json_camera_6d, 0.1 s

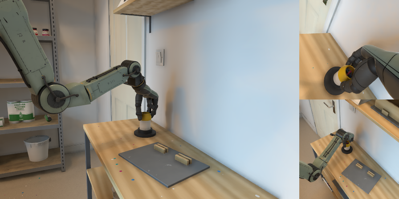R -20 77 1096, -1 98 19, 64 -14 76, 52, tips 19 17 149, 31 89 150, 8 89 150, -13 52 67. Camera 1201, 1 -98 -19
{"arm": {"position": [-0.020, 0.077, 1.096], "rotation": [-0.770, -0.130, 0.625, 0.638, -0.138, 0.757], "gripper": 0.052, "thumb": [0.019, 0.017, 0.149], "index": [0.031, 0.089, 0.150], "middle": [0.008, 0.089, 0.150], "ring": [-0.013, 0.052, 0.067]}}

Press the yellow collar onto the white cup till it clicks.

{"arm": {"position": [-0.020, 0.080, 1.097], "rotation": [-0.770, -0.130, 0.625, 0.638, -0.138, 0.757], "gripper": 0.037, "thumb": [0.020, 0.038, 0.146], "index": [0.030, 0.081, 0.148], "middle": [0.008, 0.080, 0.147], "ring": [-0.013, 0.052, 0.067]}}
